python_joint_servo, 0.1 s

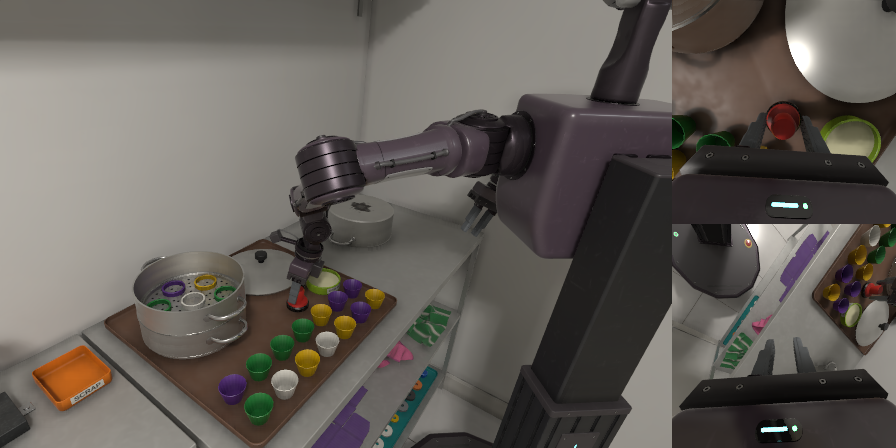R joints 79 21 -87 125 -71 -12 5, 287 81 208, -3 40 -91, -6 91 41, 26. L joints 93 116 -127 112 -52 -23 -31, 223 547 50, 7 19 -98, 93 -36 0, 49. Torso joints 846. Base. Camera -609 560 676, 89 -11 -45, -9 -99 6
right.servo_j([1.387, 0.370, -1.517, 2.179, -1.236, -0.203, 0.096])
right.gripper.move(0.026)
left.servo_j([1.625, 2.030, -2.210, 1.948, -0.911, -0.408, -0.545])
left.gripper.move(0.049)
torso.move(0.846)
base.move(0.000, 0.000, 0.000)

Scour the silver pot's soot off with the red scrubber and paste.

right.servo_j([1.387, 0.370, -1.517, 2.179, -1.236, -0.202, 0.096])
left.servo_j([1.623, 2.021, -2.227, 1.940, -0.889, -0.408, -0.547])
